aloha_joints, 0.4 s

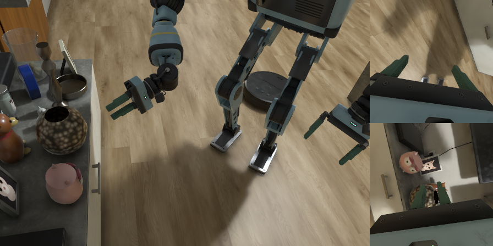R joints 57 28 -59 76 -48 -58 23, 622 -287 569, 90 -33 -26, 21 -20 96, 28. L joints 11 33 -1 124 37 -72 21, 366 299 583, 34 -24 -91, 0 -97 26, 110. Torso joints 301. Camera 1078 227 1214, -61 -34 -71, -56 83 8
[0.187, 0.584, -0.020, 2.166, 0.653, -1.258, 0.359, 1.00, 0.987, 0.491, -1.024, 1.319, -0.838, -1.018, 0.393, 0.26, 0.301]

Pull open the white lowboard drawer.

[0.197, 0.599, -0.021, 2.182, 0.650, -1.237, 0.373, 1.00, 0.971, 0.479, -0.953, 1.345, -0.880, -0.998, 0.362, 0.26, 0.259]
